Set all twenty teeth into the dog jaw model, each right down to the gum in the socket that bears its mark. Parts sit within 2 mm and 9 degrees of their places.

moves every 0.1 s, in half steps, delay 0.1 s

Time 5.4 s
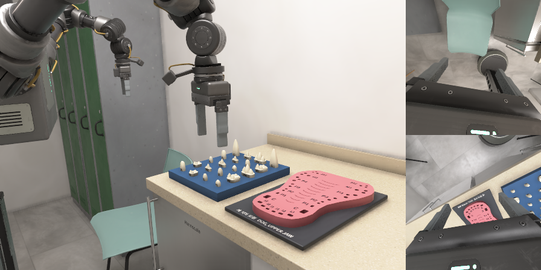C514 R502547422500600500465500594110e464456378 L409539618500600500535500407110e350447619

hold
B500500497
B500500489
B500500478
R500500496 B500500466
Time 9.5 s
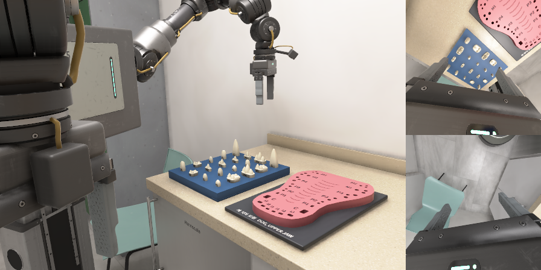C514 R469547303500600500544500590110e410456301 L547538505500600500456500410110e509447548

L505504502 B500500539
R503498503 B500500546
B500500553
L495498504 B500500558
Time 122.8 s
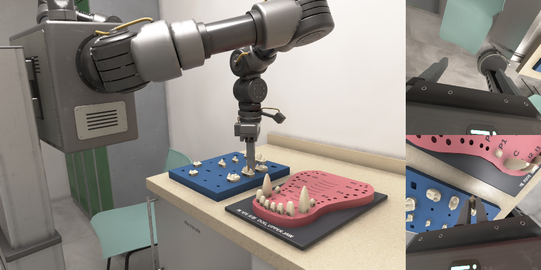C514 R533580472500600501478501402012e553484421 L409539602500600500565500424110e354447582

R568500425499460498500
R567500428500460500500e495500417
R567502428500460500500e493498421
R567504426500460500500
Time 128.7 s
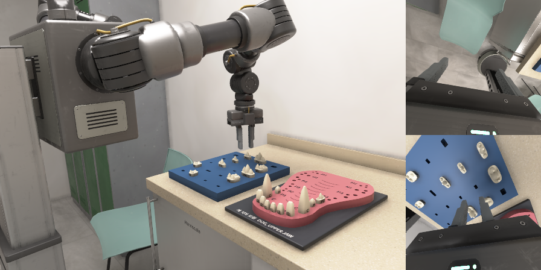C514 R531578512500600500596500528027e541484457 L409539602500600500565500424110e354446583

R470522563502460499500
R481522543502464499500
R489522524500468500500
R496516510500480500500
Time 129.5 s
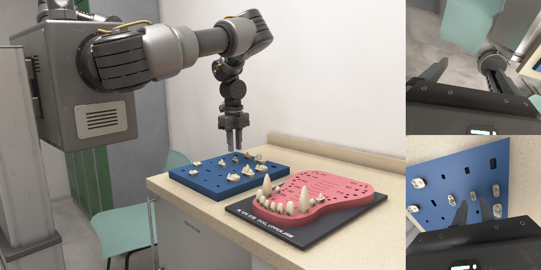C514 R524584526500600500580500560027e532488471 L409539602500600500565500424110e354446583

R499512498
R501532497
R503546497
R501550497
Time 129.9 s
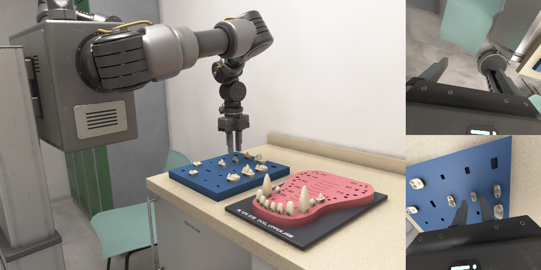C514 R524587526500600500580500560027e532490471 L409539602500600500565500424110e354446583

R499540498
R500526500
R500512500
hold
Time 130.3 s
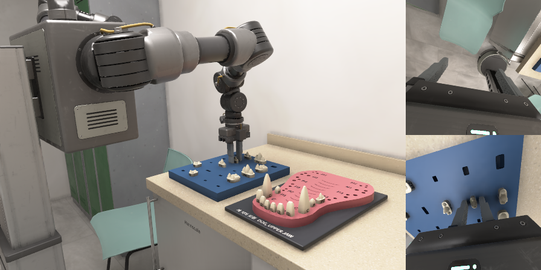C514 R524595526500600500580500560027e532496473 L409539602500600500565500424110e354446583

hold
hold
R500500500500500500473
hold
hold
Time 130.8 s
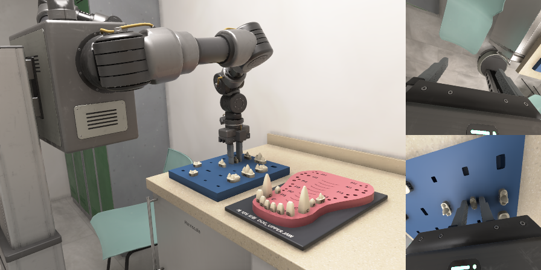C514 R524596526500600500580500560027e532496473 L409539602500600500565500424110e354446583

hold
hold
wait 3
R502490499
R502478499
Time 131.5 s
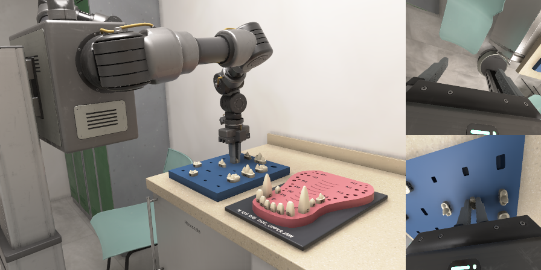C514 R524595526500600500580500560012e532495473 L409539602500600500565500424110e354447583

R500464500e500470496
R500454496500502500500e502460490
R505450481500512500500
R513450464500524500500
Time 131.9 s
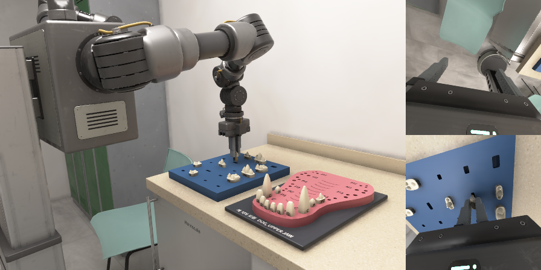C514 R525588525501600500581499559012e532491472 L409539602500600500565500424110e354447582

R521460448501534502500
R524472438501538502500
R526480433500540500500
R526486433498540501500
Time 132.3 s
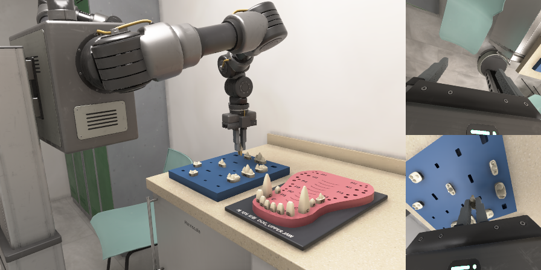C514 R529581515500600501592500538012e538485461 L409539602500600500565500424110e354447582

R525490435498540501500
R524492433498540501500
R525492431500540500500
R527494430500538500500
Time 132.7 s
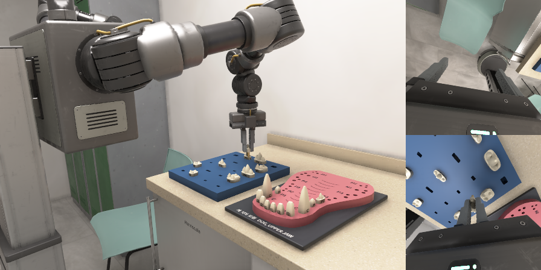C514 R534579501500600500599500511012e545484449 L409539602500600500565500424110e354447582

R527496430500538500500
R528498432500540500500
R526500433500540500500e517498432
R526502433500540500500
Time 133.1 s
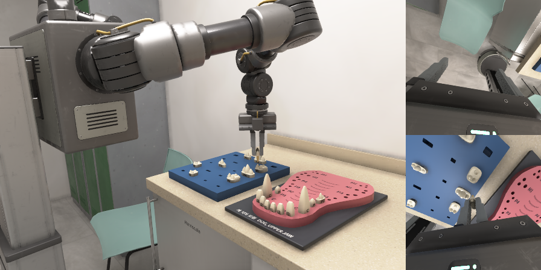C514 R540578486500600501598500480012e552485431 L409539602500600500565500424110e354447582

R526504433498540501500
R525506431498540501500
R525508431500540500500
R525510431500540500500
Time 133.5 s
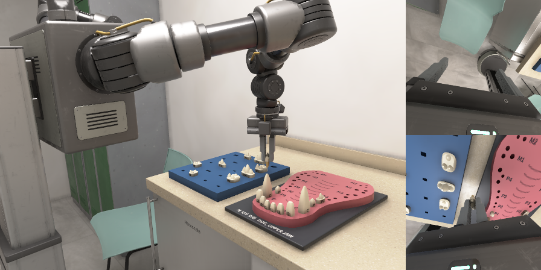C514 R545579474500600500590500457012e553485421 L409539602500600500565500424110e354447582

R526514433500540500500
R524518438500538500500
R520524446500536500500
R518528455500530500500
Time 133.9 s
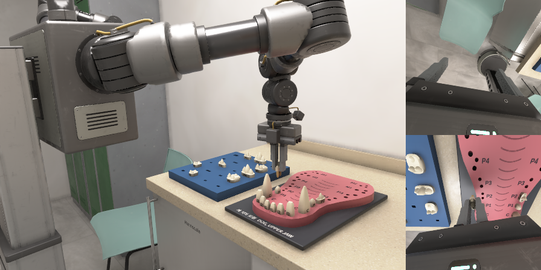C514 R550583460500600501573500432012e555490404 L409539602500600500565500424110e354447582

R512526471500520500500
R505520487e500506494
R501510497
hold
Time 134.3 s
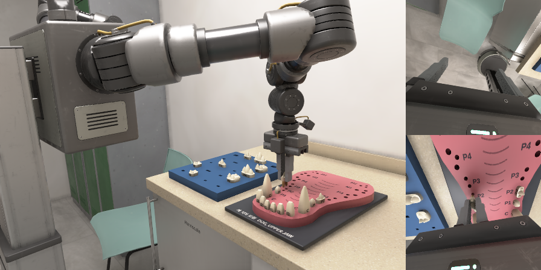C514 R552587456500600501567500425012e555492401 L410539602500600500565500424110e354447582

hold
hold
hold
R502502499
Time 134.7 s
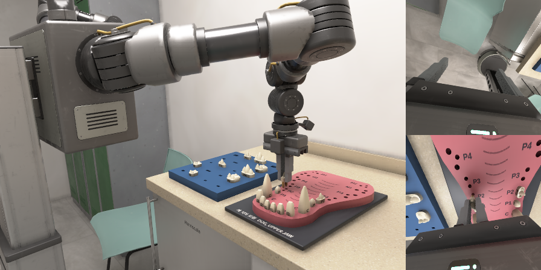C514 R552587456500600501567500425012e555492401 L409539602500600500565500424110e354447582

R502506499
R499512498
R499516498
R500520500
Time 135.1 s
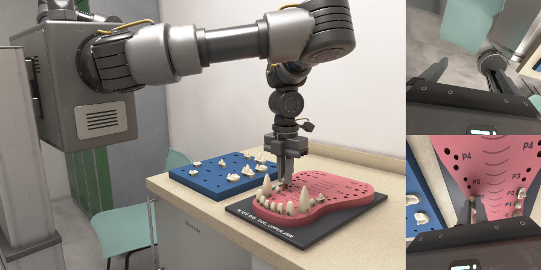C514 R552588456500600501567500426012e555493401 L409539602500600500565500424110e354447582

R500524500
R500522500
R500518500
R500510500
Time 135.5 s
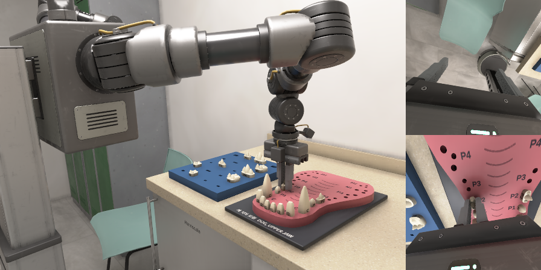C514 R552593456500600501567500426012e555495401 L409539602500600500565500424110e354447582

hold
hold
R500500500500500500510
hold
hold
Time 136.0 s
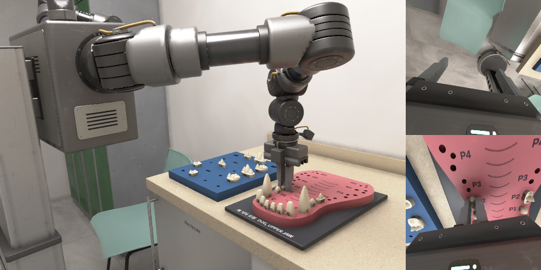C514 R552594456500600501567500426012e555496402 L409539602500600500565500424110e354447582

hold
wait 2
R500488500
R500476500
R500458500
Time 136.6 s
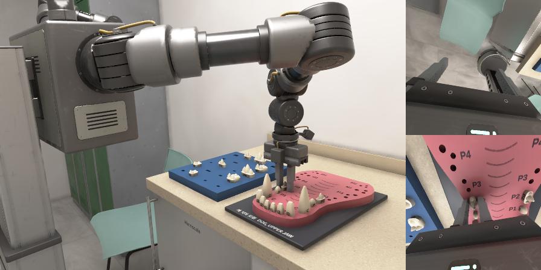C514 R552593456500600500567500426022e555496402 L409539602500600500565500424110e354447582

R496450502500502500500
R486454519500512500500
R474468537498524501500
R469480550498534501500
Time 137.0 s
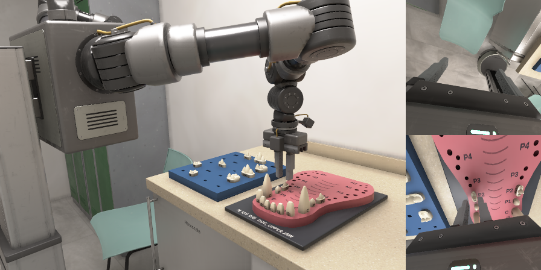C514 R551584457500600501564500423022e555491401 L409539602500600500565500424110e354447582

R467486555500538500500e500488561
R464490554500540500500
R464490554500540500507
R463492552501542502500e492480564
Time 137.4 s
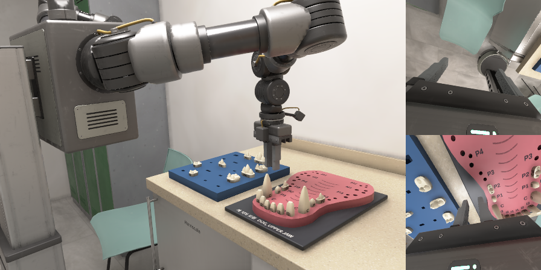C514 R544581467500600500543500410022e555488412 L409539602500600500565500424110e354446583

R466492553500542500500e490472563
R465492556500542500500
R464492554500540500500
R464494554500540500500
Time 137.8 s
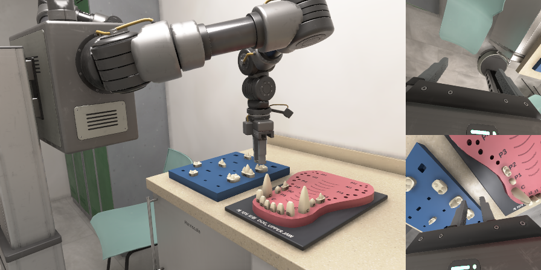C514 R537579478500600500515500401029e553485425 L409539602500600500565500424110e354447582

R466496553500540500500
R464496554500542500500
R464496554500540500500e483498557
R464498554500540500500e477484560
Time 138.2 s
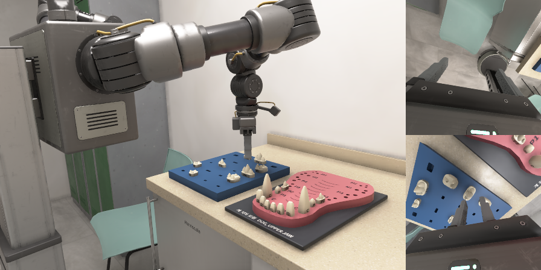C514 R530578489500600500487500401029e550486437 L409539602500600500565500424110e354447582

R464500554502540499500e475482558
R466500553502542499500e477494553
R466502553500542500500e477506553
R466504553501540502500e475514554
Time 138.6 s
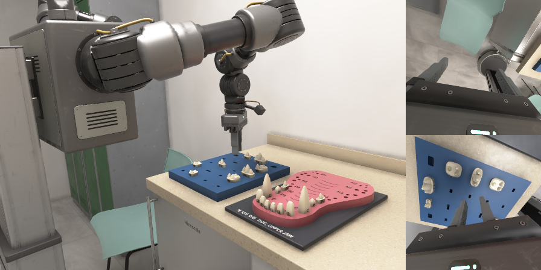C514 R523578500501600500459500409029e545484449 L409539602500600500565500424110e354447582

R464508554501540502500e471512556
R463514552500542500500e472520553
R466520549500540500500e472524551
R476524536500536500500
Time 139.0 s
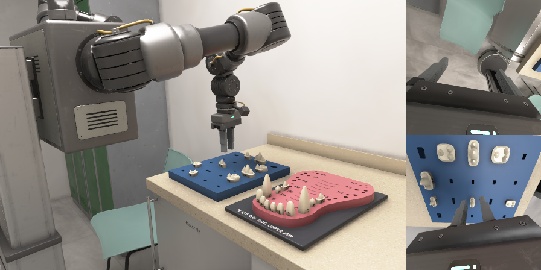C514 R516580511500600500435500424029e539486460 L409539602500600500565500424110e354447582

R488524523502532499500
R495516509502520499500
R498508501
hold
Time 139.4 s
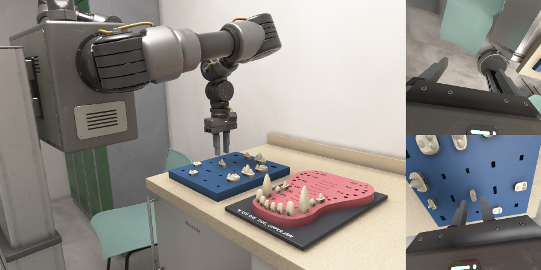C514 R512584516500600500420500440029e536491466 L409539602500600500565500424110e354447582

hold
hold
R499520503
R500540504
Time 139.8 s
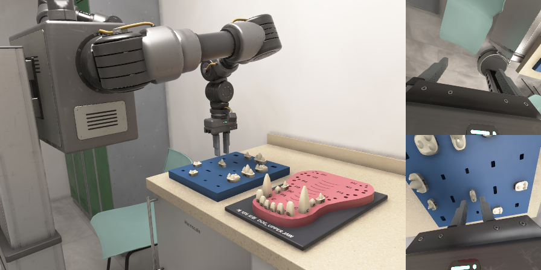C514 R512584516500600500420500440029e537491466 L409539602500600500565500424110e354447582

R499552503
R500546500
R499534498
R500518500
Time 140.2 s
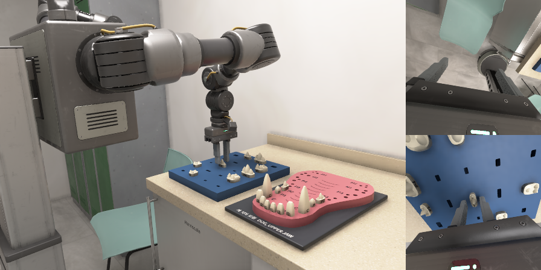C514 R512594517500600500420500440029e536499467 L409539602500600500565500424110e354447582

R500508500
hold
hold
R500500500500500500471
hold
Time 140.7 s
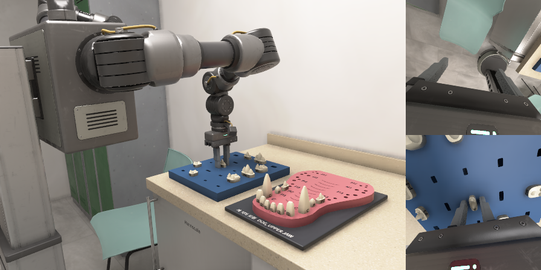C514 R512596517500600500420500440029e536500468 L409539602500600500565500424110e354447582

hold
hold
hold
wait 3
R500490500
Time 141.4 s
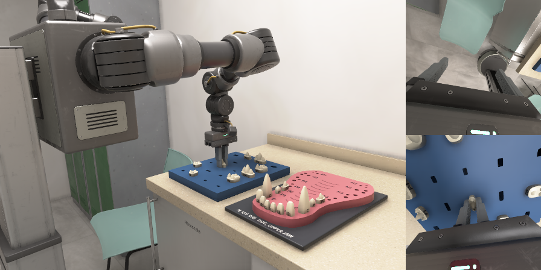C514 R512596517500600500420500440014e536500468 L409539602500600500565500424110e354447582

R500478500
R500464500
R501454497500498500500
R511446485500488500500
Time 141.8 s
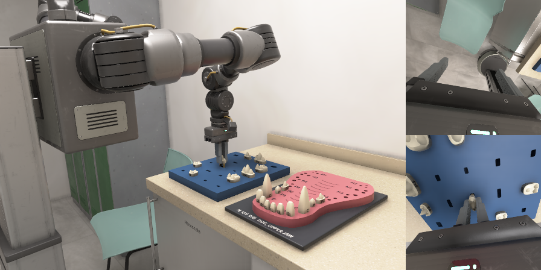C514 R512591517500600501420501440014e536497467 L409539602500600500565500424110e354447582

R522444471498476501500
R540452451498470501500e528450447
R554460432500468500500
R564470421500466500500
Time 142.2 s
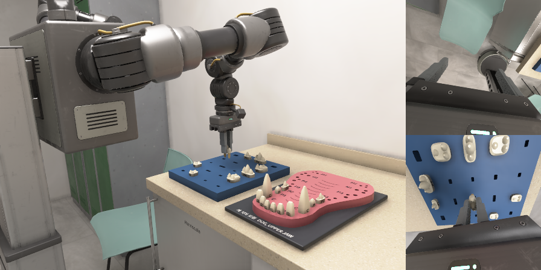C514 R518580510500600500431500428014e540488461 L409539602500600500565500424110e354447582

R565478418500466500500
R567486417498468501500
R567492417498468501500
R565494418500466500500e525488409
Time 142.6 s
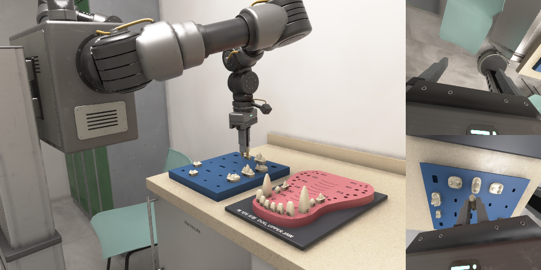C514 R533576492500600500452500412014e549483438 L409539602500600500565500424110e354447582

R565496418500466500500e519488412
R566498416500466500500e515490411
R567502417500468500500
R567504417499468498500
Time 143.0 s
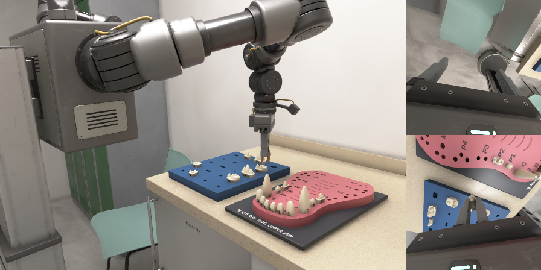C514 R544576477499600500471500404014e552481424 L409539602500600500565500424110e354447583

R568504419499466498500
R567508417499466498500
R567510417500466500500
R565514418500466500500e495506432
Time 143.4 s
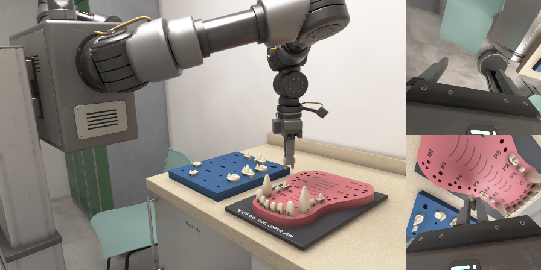C514 R558577461500600500494500400014e554482407 L409539602500600500565500424110e354447583

R565516418500466500500e493504438
R561520424499466498500e494516446
R555524431499466498500e496530450
R543528447499468498500
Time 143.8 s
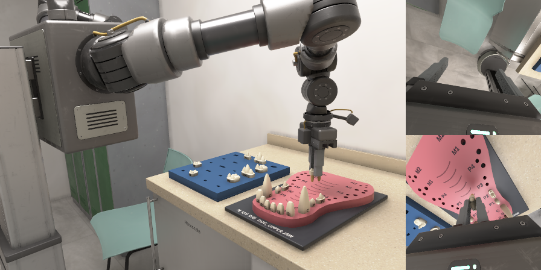C514 R571580445500600500517500402014e553485394 L409539602500600500565500424110e354447582

R533528460500470500500
R520524476500480500500
R510518487
hold
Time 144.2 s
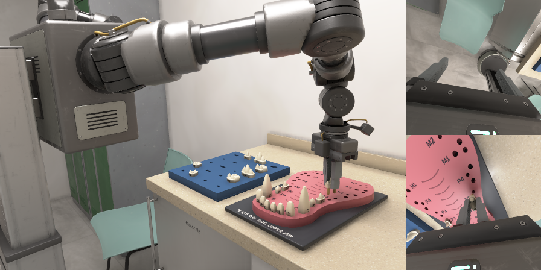C514 R577586438500600500534500406014e552489389 L410539602500600500565500424110e354447582

hold
R500500500
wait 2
R498502501
R497506499e501514497
